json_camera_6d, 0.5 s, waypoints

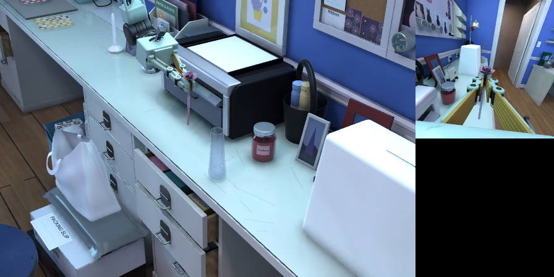R -63 -170 1769, 52 60 -61, -85 28 -45, 7. Base. Camera 1763, -1 -86 -51
{"arm": {"position": [-0.063, -0.170, 1.769], "rotation": [0.100, -0.752, -0.652, -0.847, 0.279, -0.452], "gripper": 0.007}, "base": [0.000, 0.000, 0.000]}

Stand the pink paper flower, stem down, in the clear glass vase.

{"arm": {"position": [0.000, -0.194, 1.640], "rotation": [0.057, -0.804, -0.592, -0.846, 0.276, -0.457], "gripper": 0.008}, "base": [0.000, 0.000, 0.000]}
